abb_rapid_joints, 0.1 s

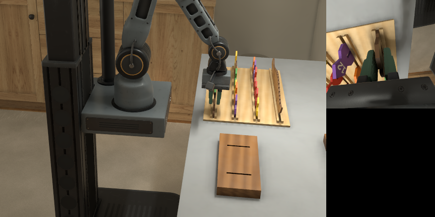R joints -2 6 140 1 34 93, 344 11 66, 0 1 -100, -100 3 0, 15. Torso joints 397. Base. Camera 299 -1675 888, -7 89 -46, 100 9 2
MoveAbsJ [-2.0,5.7,140.4,0.6,34.0,93.2], vmax, fine, tool0;
g_MoveTo 15.4;
Set_torso [396.9];
Set_base [0.0,0.0,0.0];

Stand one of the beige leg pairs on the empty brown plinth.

g_MoveTo 0.4;
